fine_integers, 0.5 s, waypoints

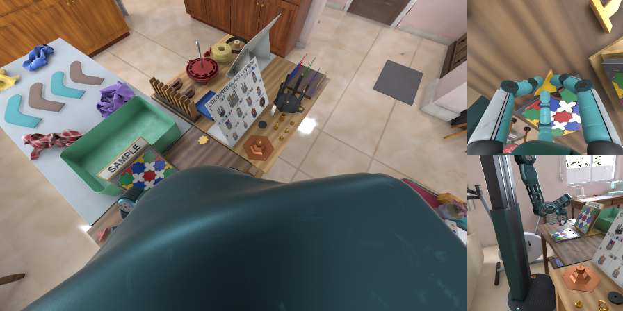R 233 298 56, -1 0 -100, 79 -62 -1, 14, tips 0 -12 152, 15 9 151, -15 8 151. Base. Camera 84 -23 820, 37 -16 -91, -40 -92 0
23303,29788,5631,-28216,-13733,81,1447,0,-1195,15155,1531,884,15128,-1470,849,15134,0,0,0

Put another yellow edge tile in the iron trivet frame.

24792,24792,5012,-30223,-8426,27,0,0,-490,14813,922,179,14751,-767,47,14694,2,-5,-1
